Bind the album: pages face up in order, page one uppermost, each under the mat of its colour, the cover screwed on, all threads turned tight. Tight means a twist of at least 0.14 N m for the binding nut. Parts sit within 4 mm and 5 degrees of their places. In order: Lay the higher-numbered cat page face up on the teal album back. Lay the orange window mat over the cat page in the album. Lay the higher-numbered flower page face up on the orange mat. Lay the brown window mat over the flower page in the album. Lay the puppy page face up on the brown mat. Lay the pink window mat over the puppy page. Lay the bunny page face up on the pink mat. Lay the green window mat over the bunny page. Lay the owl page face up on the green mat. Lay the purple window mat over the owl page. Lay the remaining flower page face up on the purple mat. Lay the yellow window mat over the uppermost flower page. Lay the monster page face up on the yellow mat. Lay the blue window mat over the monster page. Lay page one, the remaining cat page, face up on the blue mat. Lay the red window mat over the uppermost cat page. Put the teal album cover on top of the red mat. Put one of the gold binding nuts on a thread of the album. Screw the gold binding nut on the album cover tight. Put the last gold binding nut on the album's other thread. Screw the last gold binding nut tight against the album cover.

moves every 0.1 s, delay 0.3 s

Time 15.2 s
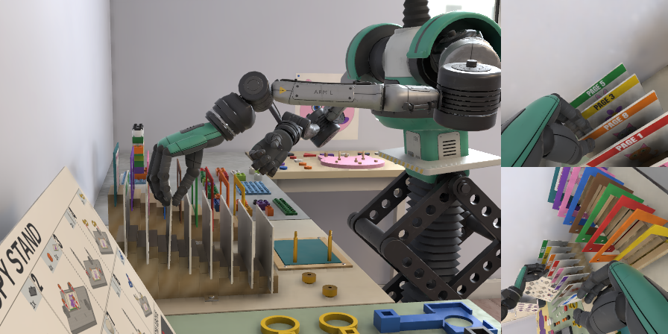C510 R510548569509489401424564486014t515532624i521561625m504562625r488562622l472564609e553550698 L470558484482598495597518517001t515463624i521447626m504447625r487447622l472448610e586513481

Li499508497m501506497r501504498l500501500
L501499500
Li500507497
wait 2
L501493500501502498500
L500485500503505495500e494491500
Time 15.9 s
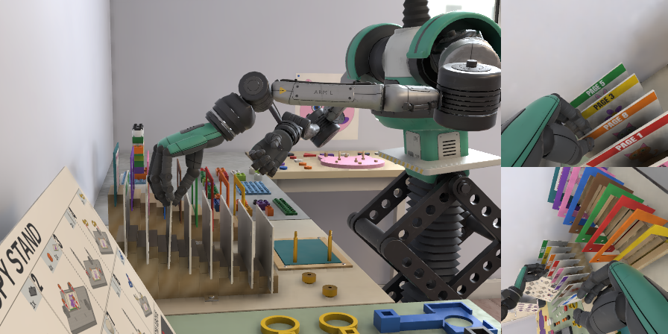C510 R510548569509489401425564487014t515532624i521561625m504562625r488562622l472564609e553550698 L470558484482598495597518517000t515461624i521448625m505448626r487448622l473451610e586513481

L499471499504507493500e488489502
L500458499504509492500e485489504
L501451501503507495500e487487503
L501447501i499509497r500501500
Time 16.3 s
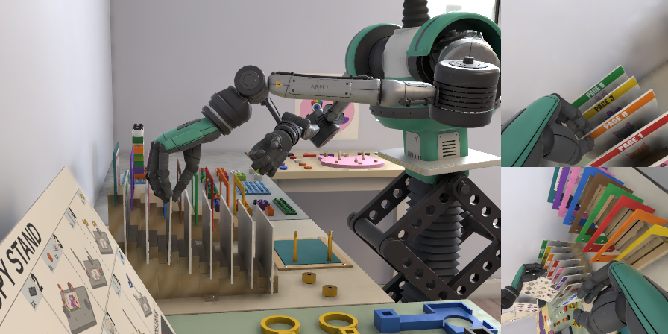C510 R510548569509489401425564487014t515532624i521561625m504562625r488562622l472564609e553550698 L470552483489599500599511512000t516461624i521447625m505448625r488449621l473451610e584511481

L500445500
L502446502501500499500
L508451510501500496500
L515463519501500492500
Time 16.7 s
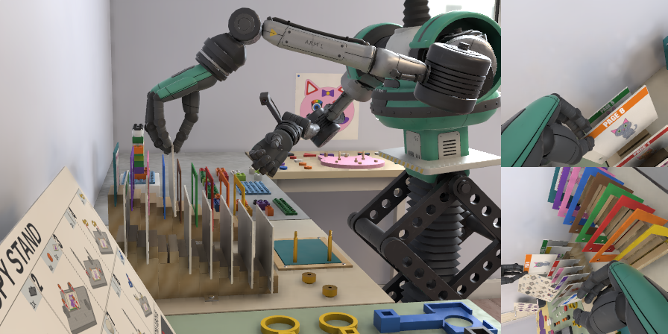C510 R510548569509489401425564486014t515532624i521561625m504562625r488562622l472564609e553550698 L470530483493600503600507506000t516461624i521447625m505449625r488450621l473451610e579505483

L523487528502500488500
L528510534503500485500
L530522536503499483500
L530525537503499483500e502501499
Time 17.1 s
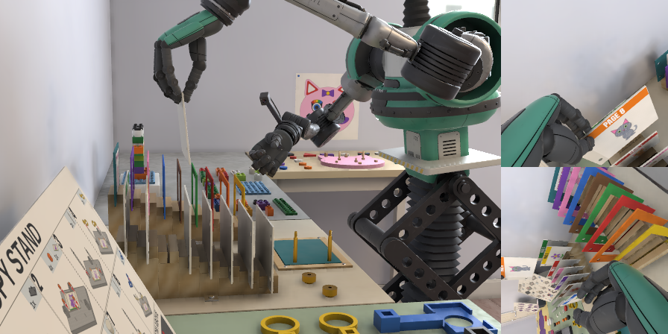C510 R510548569509489401424564486014t515532624i521561625m504562625r488562622l472564609e553550698 L476516491504600505600496506000t516461624i521447625m505449625r488450621l473451610e575500484

L530526537503500483500
L530526537503500483500
L530527537503500483500
L529527536503500484500
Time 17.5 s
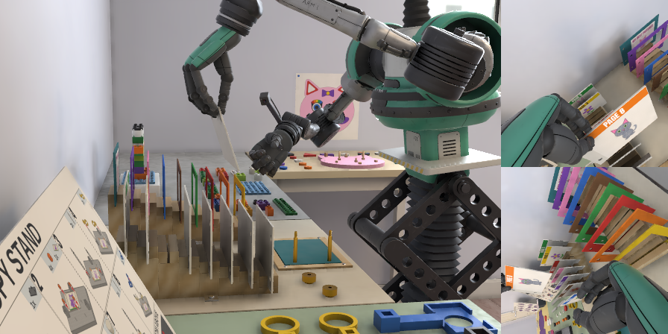C510 R510548569509489401425564486014t515532624i521561625m504562625r488562622l472564609e553550698 L490525507527596509596472506000t516461624i521447625m505449625r488450621l473451610e577501483

L527525534503500485500
L525521531503500486500
L519516523503500489500
L512511515502500493500
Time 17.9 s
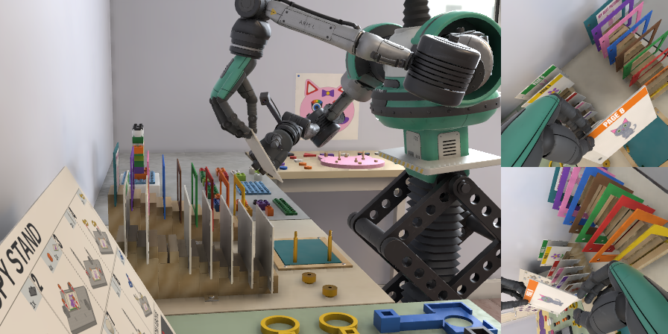C510 R510548569509489401424564486014t515532624i521561625m504562625r488562622l472564609e553550698 L503536522548587513587451505000t516461624i521447625m505449625r488450621l473451610e576505484

L506506508
hold
hold
hold
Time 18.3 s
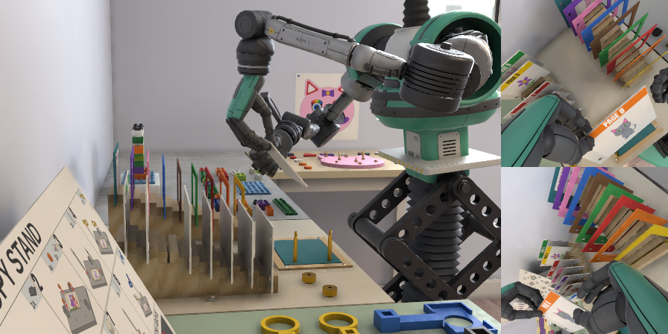C510 R510548569509489401424564486014t515532624i521561625m504562625r488562622l472564609e553550698 L510541530558580515581441504000t516461624i521447625m505449625r488450621l473451610e574507485

hold
R499502495499499500500
R499503490498499499500
R499502486498499499500
R501499485t500503500i500498500m500497500r500497500l500497500
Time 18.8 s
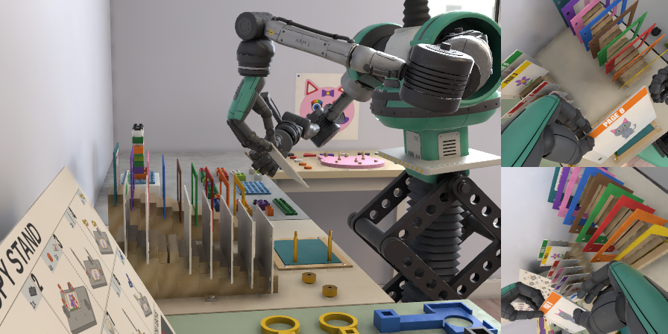C510 R510549568509489401425564486014t515532624i521561625m504562625r488562622l472564609e552550698 L510541530558580515581441504000t516461624i521447625m505449625r488450621l473451610e575507485

R501498487t500505500i500496500m500495500r500495500l500494500
R501498491t500505500i500496500m500495500r500494500l500494500
R501499495t500505500i500495500m500495500r500494500l500494500
Rt500505500i500495500m500495500r500494500l500494500
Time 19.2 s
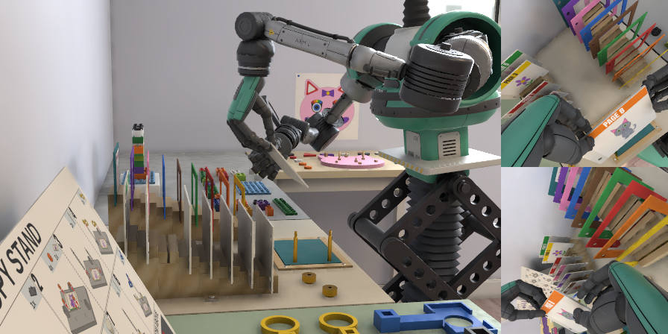C510 R510549562510487401425565484010t515535624i521560625m504559625r488559622l472561609e551553692 L510541530557580515581441504000t516461624i521447625m505449625r488450621l473451610e575507485

Rt500504500i500495500m500495500
Rt500501500i500496500m500498500r500497499 Lt500489496i499507497m500503499r500499500
Rt501508497i500497499m500499499l501498500 L500499500t500496499i500503499m500501500r500499500
Rt502515494i499495497m500498498r500498499 L500498500t500501500i500499500m500499500
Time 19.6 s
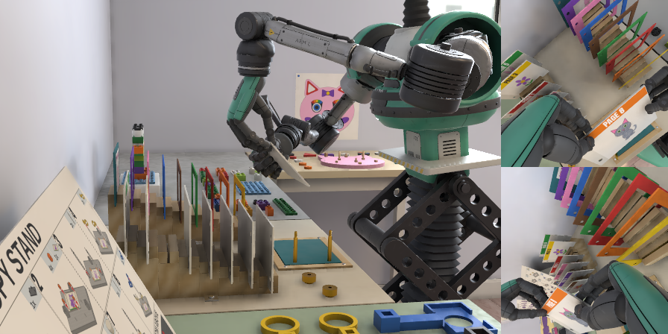C510 R510549561510487401425565484001t515538625i521554626m504554626r487553622l472554610e551554691 L510541530557580515581441504000t516461624i521447625m505449625r488450621l473451610e575507485

Rt502519492i499493496m500496497 L498496500t500501500i500499500r500499500l500498500
Rt501517493i499491496 L495493499t500502500i500498500m500498500r500498500l500497500
R501502501501500498500i500489496m501495498r501498499l500499500 L491488499500500501500t500502500i500498500m500497500r500497500l500496500
R504504501502500495500t501515494 L488487502499500503500t500506500i500494500m500492500r500493500l500494500
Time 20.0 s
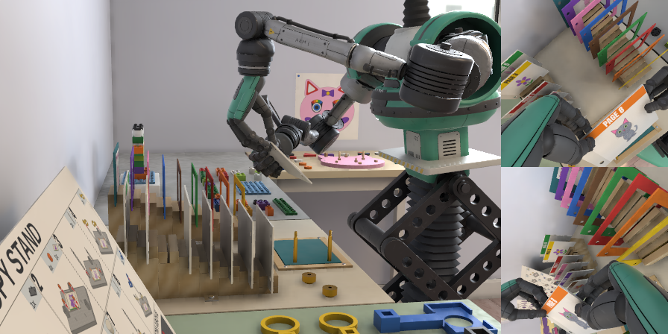C510 R510549561510487401425565484000t515541624i521555625m504553625r487552622l473552610e551554691 L509540530558580516581441504001t516462624i521445626m505448626r488449621l473451610e574507485

R508509502504501489500e497499501 L488495512497499508500t499505500m500492500r500491500l500492500e494496502
R512513502506501485500m500495498e497499501 L489505522496498514500t499503500r500492501l499490500e499499500
R513515502507501483500 L491512527496498516500l500492500
R513515502508501483500 L492514528496498517500
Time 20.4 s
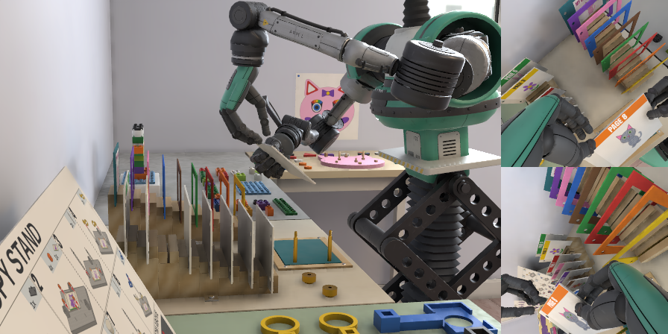C510 R512551561508489401431571487000t516541624i522554625m505553625r488551621l473551610e551554691 L504536532553584514584446505012t516467624i521440626m505441625r488443621l473444610e571505486

R513515502508501482500 L493517528496498517500
R513514502507501482500e506507493 L493516528495497516500
R512515502507501483500e507508492 L493516528495497516500
R512517503508501483500 L493516528496498517500
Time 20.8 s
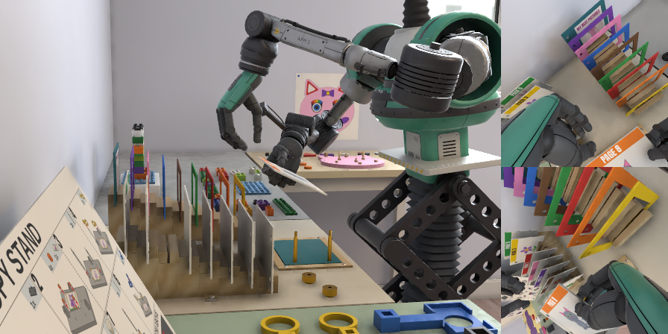C510 R517558562505498400452588496000t516541624i522554625m504553625r488551621l473551610e550554690 L500543543530595509594469510015t515468624i521438626m504438626r488438622l473436610e571507487

R511520502507501484500 L494517528496498517500
R509522501505500487500 L494517528495498516500
R506520501503500492500 L493517527495498516500
R503516501502500497500 L491517524496498515500
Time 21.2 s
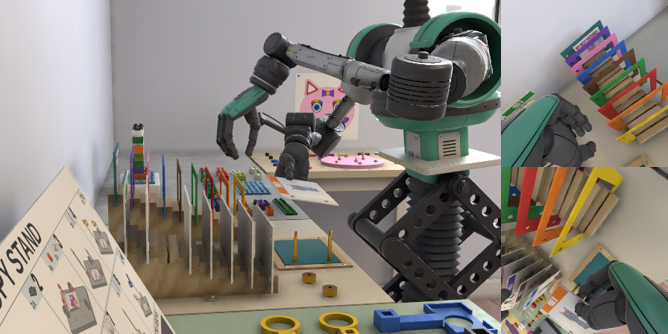C510 R522566563503508400476597506000t516541624i522554625m504553625r488551621l473551610e552557687 L496550555506600503599493515015t515468624i521438626m504438626r488438622l473436610e568512489

R501509500501500499500 L491516518497499511500
R500503500 L490514510498499507500
L494508504
L498502501500500501500
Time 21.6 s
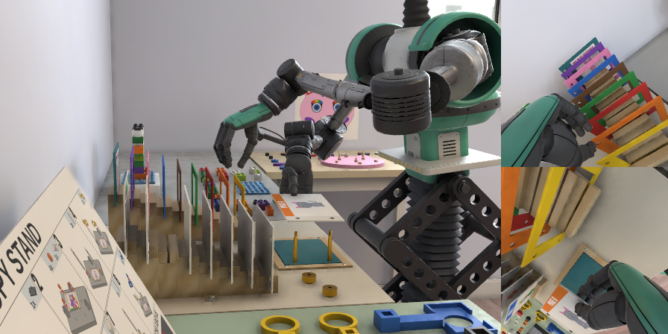C510 R524573563504511401483598510000t516541624i522554625m504553625r488551621l473551610e554558687 L492557565486599497597514517015t515468624i521438626m504438626r488438622l473436610e562518495

L500500500
hold
hold
hold
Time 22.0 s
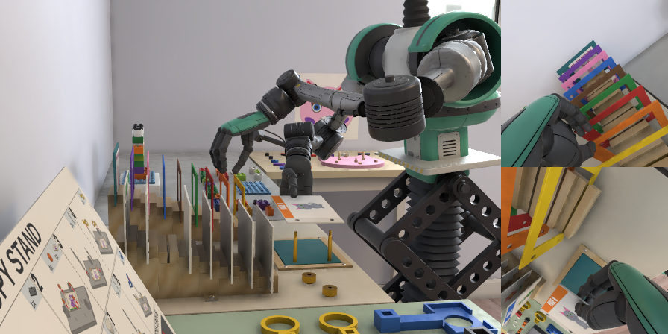C510 R524573563504511401483598510000t516541624i522554625m504553625r488551621l473551610e554558687 L490559566483598496597517517015t515468624i521438626m504438626r488438622l473436610e562519496

R500504500502501499500 L499504500e499498500
R500508500504502498500 L498509501500500501500
R501509500 L498511500
R501509500 L500512500t500498501i500504500m500503500r500504500l500503500
R500511500 L501511500t500496501i500506500m500506500r500506500l500506500
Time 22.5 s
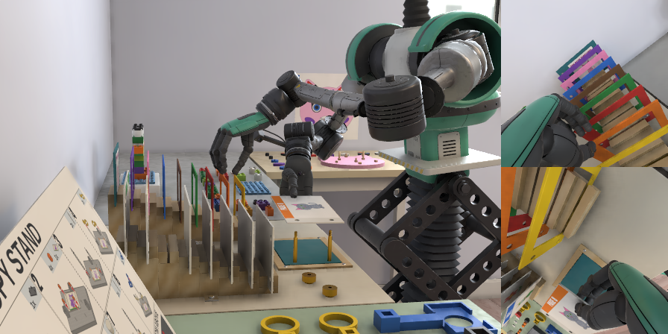C510 R524575563503513401484598512000t516541624i522554625m504553625r488551621l473551610e554558686 L489561566483598496597518517015t515468624i521438626m504438626r488438622l473436610e561519496

R500512500 L501510501t500495500i500507499r500506500
R500513500 L501506501t500494500i500507500m499506500r500506500l500506500
R500514500 Lt500494500i500506500m499506500r500506500l500506500
R500512500t500515494i498489495r500499500 Lt500495500
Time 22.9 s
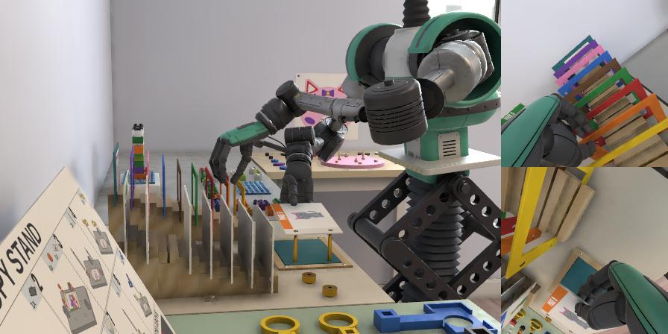C510 R524579563503514401485598514000t516541624i522554625m504553625r488551621l473551610e555559686 L489566566482598496597518517008t515466625i521443626m505442626r488442622l472440610e562522497

R501509500 L500500499t500495498i500504498m500501499r500502499l500507499
R500505500 Lt501488495i500506497m501502498r500503499
R500501500 Lt502482492i499509496m501503497r500503498
Lt502482493m501504498
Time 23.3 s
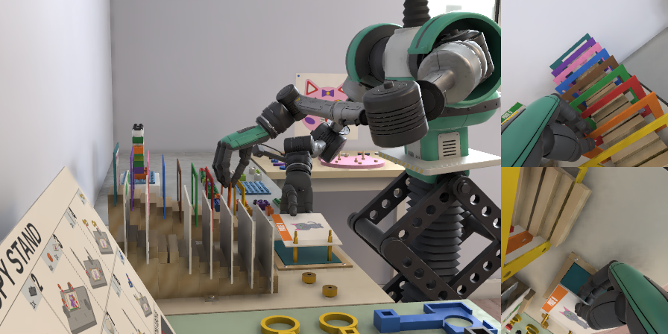C510 R524585563503514401485598514000t515541624i521554625m504553625r488552622l473551610e557560686 L490567566482598496597518517000t515463626i521448626m503447626r487447623l472447610e562522497

Lt502482493i499510496r501504498
hold
hold
R500499500 Lr501503499
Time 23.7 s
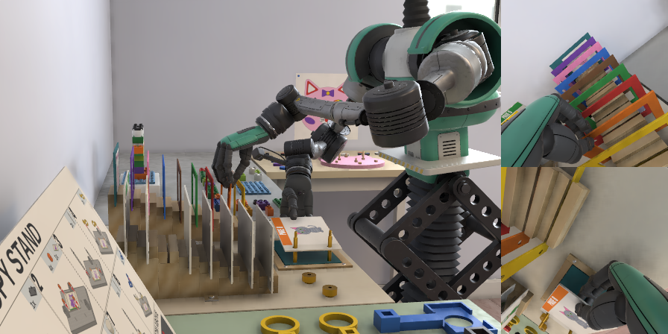C510 R524586563503514401485598514000t515541624i520554625m504553625r488552622l473551610e557560686 L489567566482598496597518517000t515461624i522448626m505447625r487447622l472451609e562522496

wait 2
R500503499505500500500t500514495e493498496 L500493500501503498500t502484494
R499507498509499500500t500511496i500493497m500497498e490499490 L500484500501506496500
R499507499511500499500t500504499i500498499m500499499e496504485 L499470500502508494500t501485494
R500504501512502497500t500500499i500501500m500501500r500501500l500501500e502508483 L500458499502508494500i499509497
R500500503513503496500t500499500i500501500m500501500r500502500l500502500e503509479 L500449500502505496500t501485495
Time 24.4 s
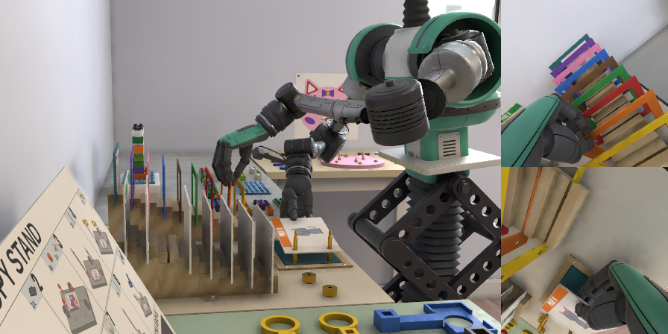C510 R524587563503520402485597520000t515540624i521554625m504553625r488551622l473551610e555559684 L489564566485599498598515513000t516461624i522448626m505448625r488448622l472451609e563520495

R500500503513503495500t500498500i500501500m500502500r500503500l500503500e503508478 L501446500
R500501505509502497500t500498500i500502500m500503500r500503500l500503500e505506487 L501445500
R499501508503501499500t500497500i500503500m500503500r500503500l500503500e508504498 L502446498500500499500
R498501511e510503505 L506456489500500494500
